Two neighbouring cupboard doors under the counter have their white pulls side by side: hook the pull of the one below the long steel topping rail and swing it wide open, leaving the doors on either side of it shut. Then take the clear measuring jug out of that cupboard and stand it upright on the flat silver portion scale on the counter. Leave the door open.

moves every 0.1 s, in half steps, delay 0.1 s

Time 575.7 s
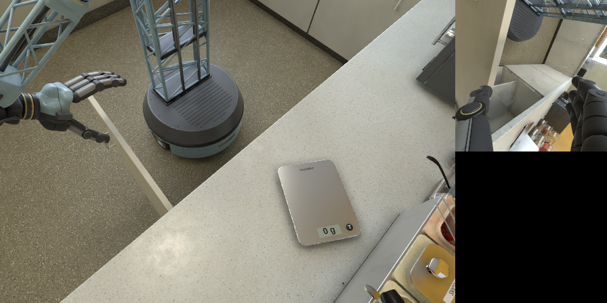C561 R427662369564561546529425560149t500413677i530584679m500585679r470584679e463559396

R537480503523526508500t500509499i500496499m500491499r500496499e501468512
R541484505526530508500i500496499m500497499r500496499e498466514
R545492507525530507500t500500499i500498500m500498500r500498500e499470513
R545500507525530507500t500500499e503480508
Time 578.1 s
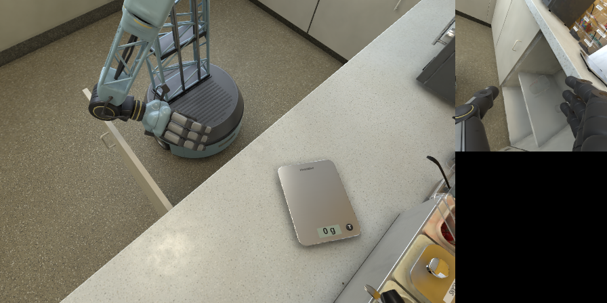C561 R488695375588548502529450419128t500424676i530574678m500574678r470574678e485563394

R555552497522534504500
R556552496521534502500
R558554495518536501500
R561556493517536500500
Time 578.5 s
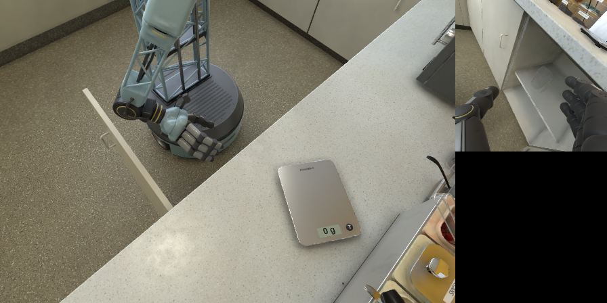C561 R499706374586550489508465407128t500424676i530574678m500574678r470574678e491567393

R563558491517536500500
R563560489516536498500
R566562489514538495500
R571564488511540495500e524546495
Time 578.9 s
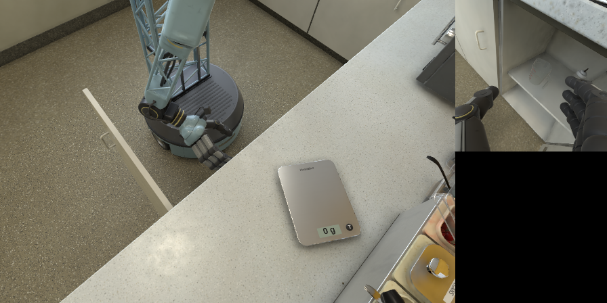C561 R512718371582551474484477404128t500424676i530574678m500574678r470574678e495573392

R575566488510540493500e526554496
R577566486506538491500e528558494
R575568485502538489500
R578570485499540488500
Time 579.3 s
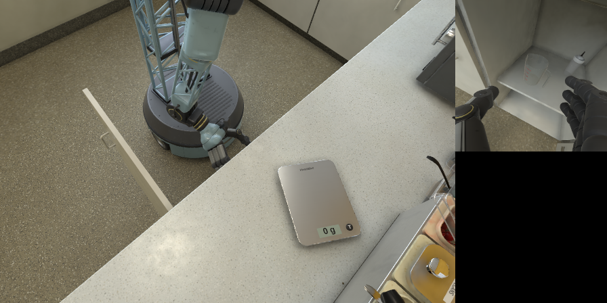C561 R529733368574549453454487412128t500423676i530574678m500574678r470574678e501588390

R578572488498538487500
R577568491494538485500
R573568492490536483500
R571568495489534481500
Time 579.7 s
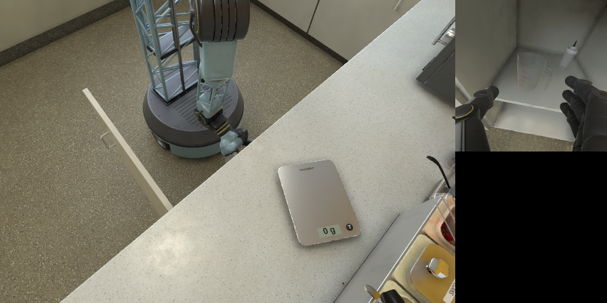C561 R545748365563540434431492428128t500423676i530574678m500574678r470574678e504608391

R563566499486532481500e517628520
R555560504483530480500e520628528
R545552507484526482500
R535540507485520483500
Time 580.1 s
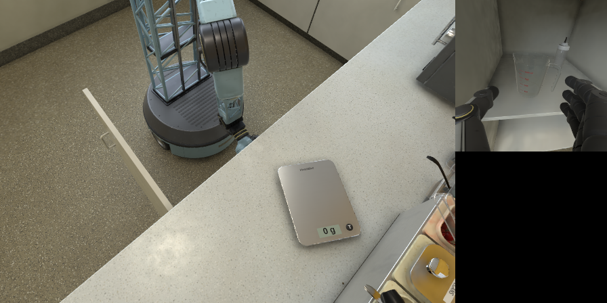C561 R557761365552526418416496446128t500423676i530574678m500574678r470574678e507633395

R524530505486514488500
R516522505490510493500
R511514505494506495500
hold
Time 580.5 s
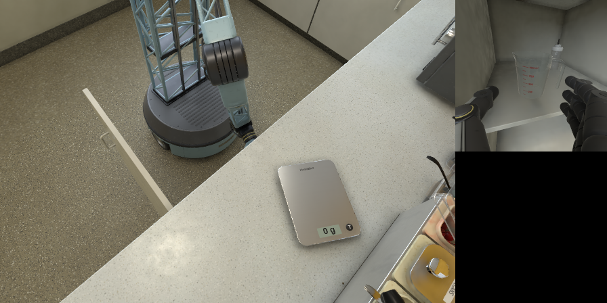C561 R561766366545516412411499454128t500423676i530574678m500574678r470574678e508644399

hold
hold
hold
R509502479500502500500
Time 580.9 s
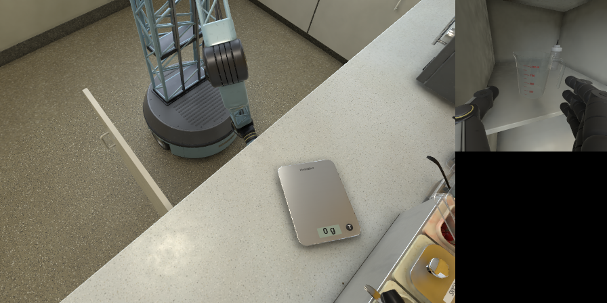C561 R562767366544514411411500455128t500423676i530574678m500574678r470574678e508646400

R518504457500504500500
R530508436500506500500
R535510425
R535510423500504500500
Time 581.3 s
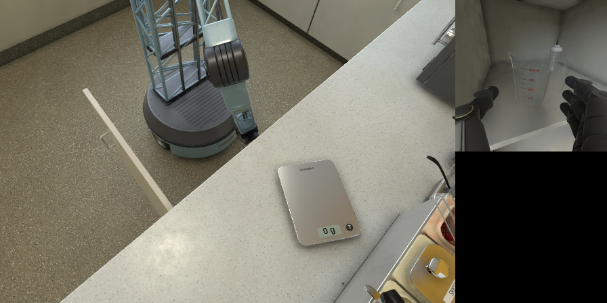C561 R567768354542513410409500458128t500423676i530574678m500574678r470574678e510647401

R530510429
R525510442e526502508
R522506452e529498509
R519504464
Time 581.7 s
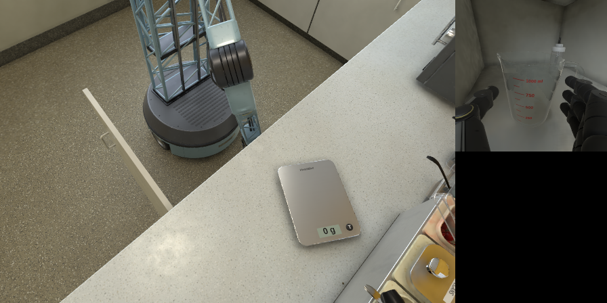C561 R572770342541513410409500459128t500423676i530574678m500574678r470574678e512649402

R512502472t500502500i500498500m500499500r500499500
R510504480t500506500i500495500m500496500r500495500e511500505
R508502484t500509500i500492500m500492500r500492500e518498504
Rt500511500i500490500m500490500r500489500e515496504
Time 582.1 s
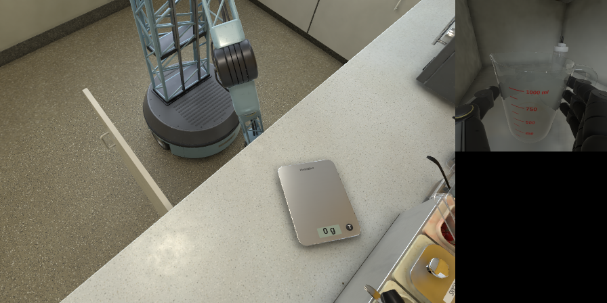C561 R575771336541514410409500459119t500428676i530570678m500571678r470570678e516650404

R499500496i500489500m500489500r500489500
Rt500495500i500500501m500489500r500489500
R497500500t500497501i500499500m500501500r500501500
Rt500504501i500498500m500501500r500501500
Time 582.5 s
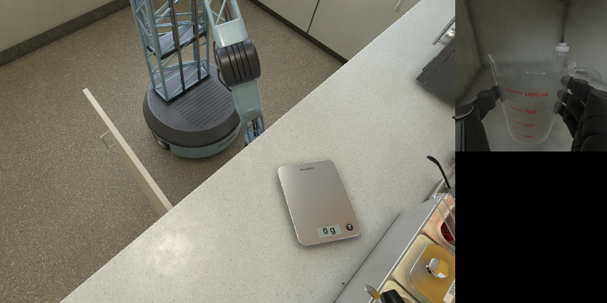C561 R575771336541514410409500459111t500428675i530566678m500562678r470561678e517649404

Rt500513501i500494500m500501500r500498500
R500498500t500514501i500493500m500494500r500494500
R497494500i500492501
R493488500t500514501i500488500m500490500r500490500
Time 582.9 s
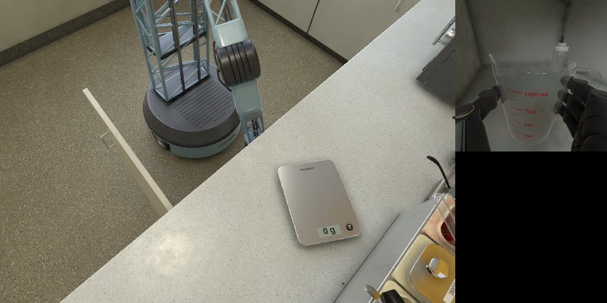C561 R574771336541514410409500459109t500431676i530565678m500563678r470562678e517649404

R483476500
R473466500
R467462499t500516501r500492501
R473466500
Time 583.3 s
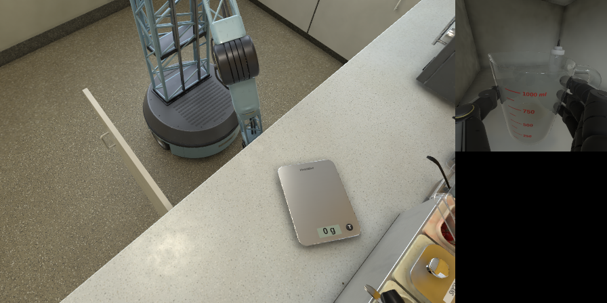C561 R570765336541514410409500459109t500430676i530563678m500562678r470560678e514642400

R483480500
R494492499
hold
hold
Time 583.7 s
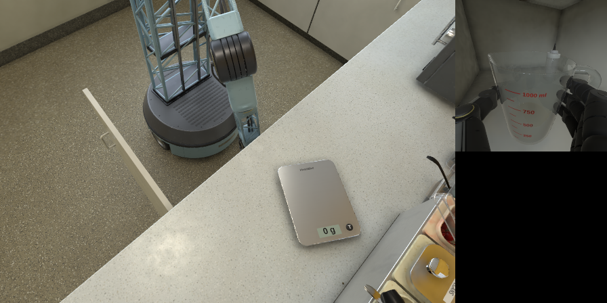C561 R567762336541514410409500459109t500430676i530563678m500562678r470560678e513639399

R494482512501498502500
R485462523502496503500
R471442538502494503500
R459434549502490503500
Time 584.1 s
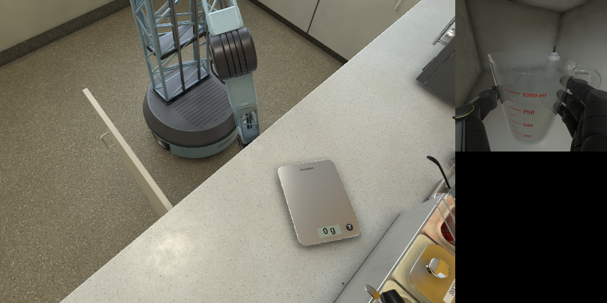C561 R565756340542516411410499457109t500430676i530563678m500562678r470560678e512631396

R446432559502490503500
R435434564502490503500
R428442567501490502500
R423450568500490500500
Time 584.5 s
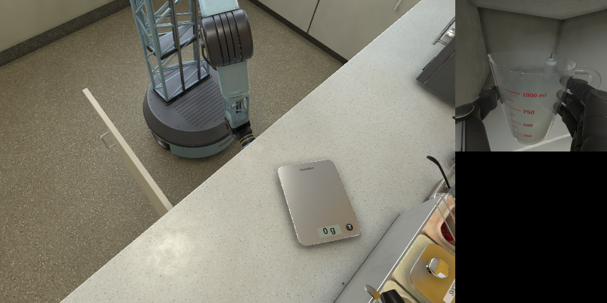C561 R554744352548519414413498451109t500430676i530563678m500562678r470560678e507619393

R416458568499490498500e467468489
R415460567499490498500e470478492
R413460563498492497500e464482491
R411458562498494497500e460486492
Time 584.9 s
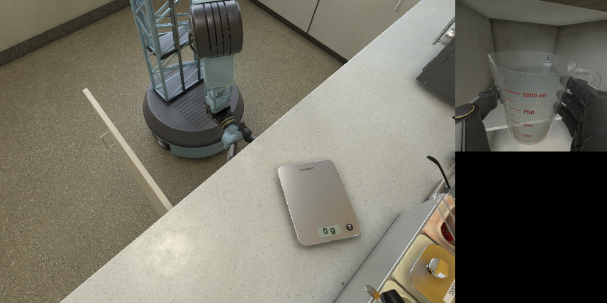C561 R535734367554519418416499445109t500430676i530563678m500562678r470560678e499610390

R413454561499494496500e463482493
R417442556499494496500e458474493
R425430547498494497500e421458490
R433416537498494497500
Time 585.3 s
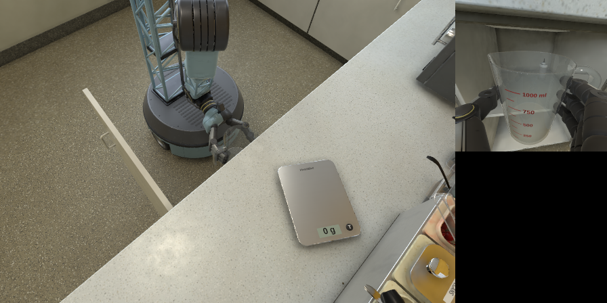C561 R519723379557518420419500442109t500430676i530563678m500562678r470560678e488604388

R444404528498494497500e397420498
R460396519499494498500e370400508
R467390509499496498500e361386519
R474386502499494498500e407378528
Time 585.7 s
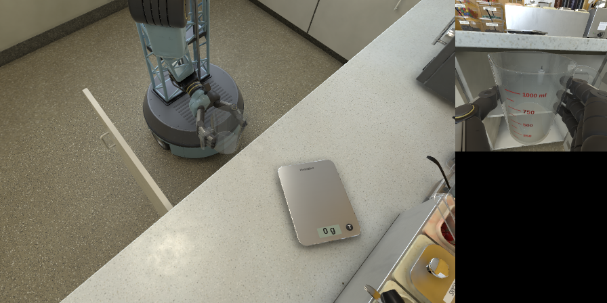C561 R509702383559517421420501440109t500430676i530563678m500562678r470560678e465584390

R488386497497494500500e462374530
R495388489497494500500e499370533
R500392483497494500500
R508396480
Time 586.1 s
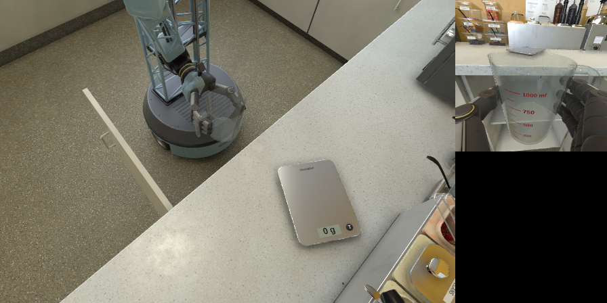C561 R507679381562516424423500437109t500430676i530563678m500562678r470560678e461558397

R514402475499496498500
R521406468499494498500
R531408458497494500500
R540414449497494500500
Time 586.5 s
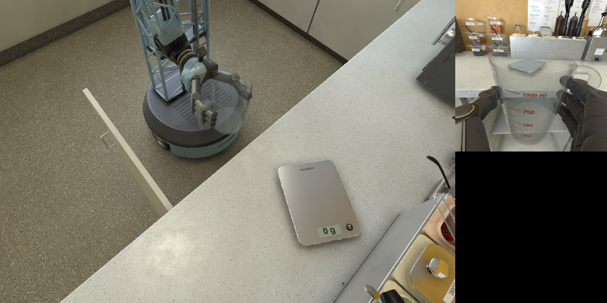C561 R512659374565516426425500434109t500430676i530563678m500562678r470560678e465534408

R551426438499494498500
R563438430499494498500
R571454424499496498500e548458529
R575466423500496500500
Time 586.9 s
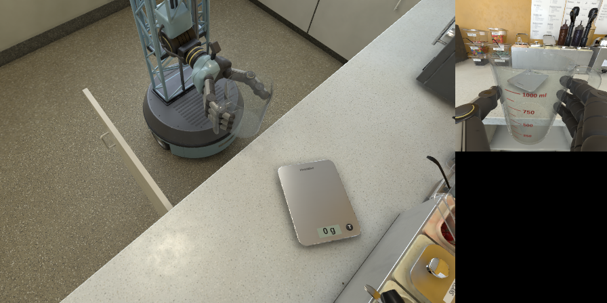C561 R524646360568514429428500431109t500430676i530563678m500562678r470560678e473521417

R578480421500496500500
R578488421
R580498420498498501500
R580502420
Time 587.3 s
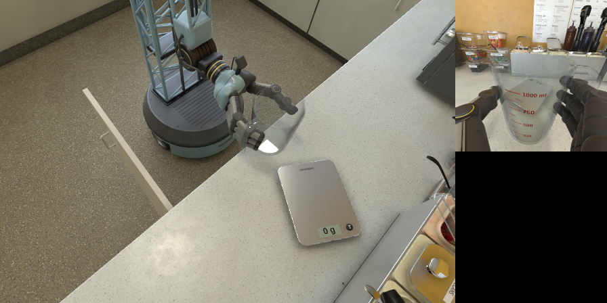C561 R538643346570514430430500429109t500430676i530563678m500562678r470560678e479520418

R580508422
R576514425501500502500
R571518431t500516501i500490501r500493500
R564522439501500502500e538536477
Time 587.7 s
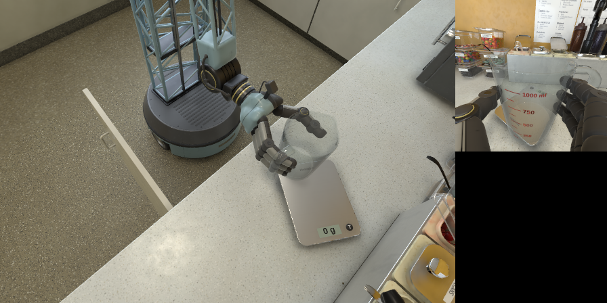C561 R555645330571514431431500428109t500430676i530563678m500562678r470560678e487525414

R554526448e535538477
R545530457e530540476
R533532466500500500500e522538479
R522534476
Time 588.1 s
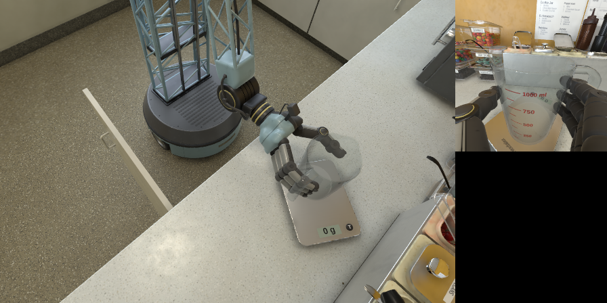C561 R566651318571515432431500428109t500430676i530564678m500562678r470560678e494534408

R512530486
R507522493
R500514497
R500506500
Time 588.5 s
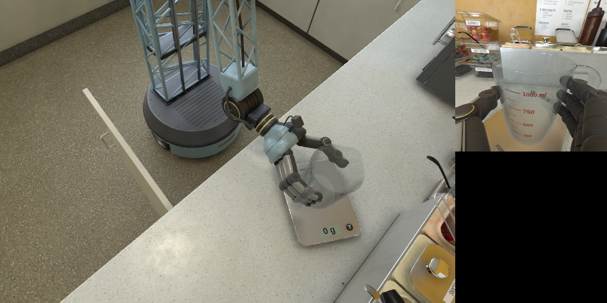C561 R568656316571515432431500428109t500430676i530564678m500562678r470560678e496539405

hold
hold
hold
hold
R500504500
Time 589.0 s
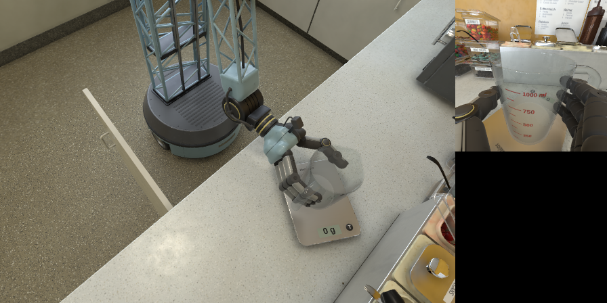C561 R568656316571515432431500428109t500430676i530564678m500562678r470560678e496539405

R500508500
R500512500
R500510500
R500512503
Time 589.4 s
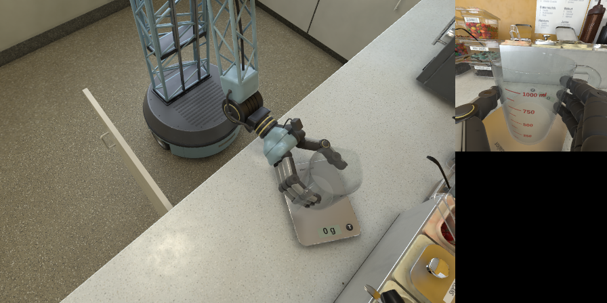C561 R568658316571515432431500428109t500430676i530564678m500562678r470560678e496541405

R500512503
R500512500
R500498500
hold
